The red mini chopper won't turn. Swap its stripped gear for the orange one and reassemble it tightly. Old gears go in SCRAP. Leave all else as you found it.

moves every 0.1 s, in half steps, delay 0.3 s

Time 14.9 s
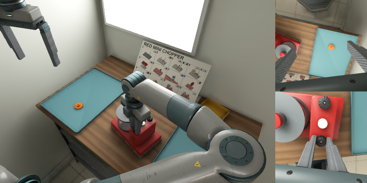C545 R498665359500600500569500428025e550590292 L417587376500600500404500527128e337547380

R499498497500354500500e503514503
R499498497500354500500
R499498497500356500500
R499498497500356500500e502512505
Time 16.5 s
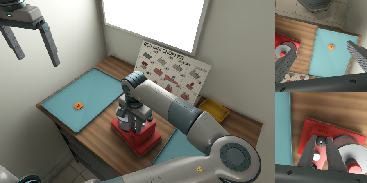C545 R498665359500600500424500565025e552599294 L417587376500600500404500527128e337547380

R498498499500424500500
R498498499500464500510
R498498499500488500508
hold
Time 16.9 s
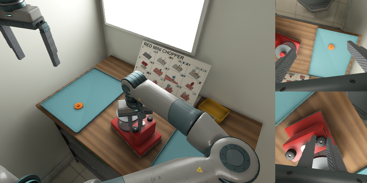C545 R498665359500600500402500479025e552601294 L417587376500600500404500527128e337547380

hold
R496496498500526500500
R496498498500570500500
R496498498500612500500e500496500
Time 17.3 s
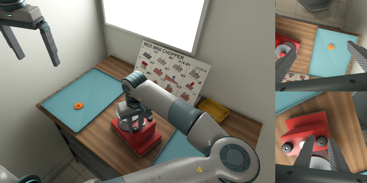C545 R498665359500600500407500464033e552600294 L417587376500600500404500527128e337547380

R498498499500634500500
R499498497500642500500e496486498
R497498497501644498500
R496498498501646498500
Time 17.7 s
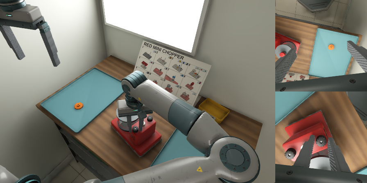C545 R498665359500600500400500494033e552600294 L417587376500600500404500527128e337547380

R496498498501646498500e497488501
R498498499500646500500
R498498499502644501500
R498496499502644501500e496488500
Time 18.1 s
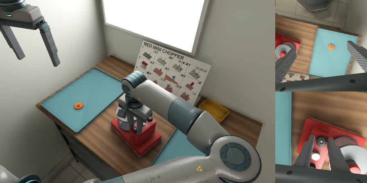C545 R498665359500600500428500569033e552598294 L417587376500600500404500527128e336547380

R496498498500644500500
R496498498500646500500
R496498498500646500500e496486500
R498498499501646498500
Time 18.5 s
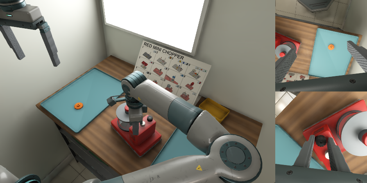C545 R498665359500600500503500600033e552597293 L417587376500600500404500527128e337547380

R498498499501646498500
R499498497501646498500e498488499
R497498497500644500500
R497498497502620501500e495482498
